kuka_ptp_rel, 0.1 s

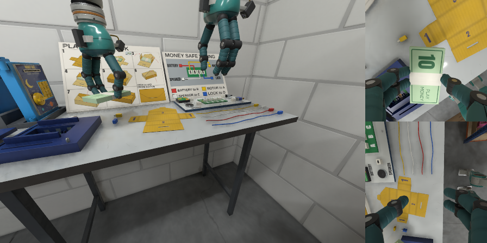R joints 118 80 -80 115 -78 86 61, 474 -226 172, 10 0 -100, -100 0 -10, 60, tips 0 -39 145, 12 38 146, -12 38 146. L joints 111 37 -71 73 -89 93 -75, 573 32 109, 0 -1 -100, -70 -71 0, 49, tips 0 33 145, 12 -33 146, -12 -33 147. Torso joints 408. Base. Camera 185 -34 171, 85 -33 -41, -36 -93 0

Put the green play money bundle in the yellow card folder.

L: GRIP(34.2)
SET_base({forward 0.4, left -7.5, turn_left -0.17})
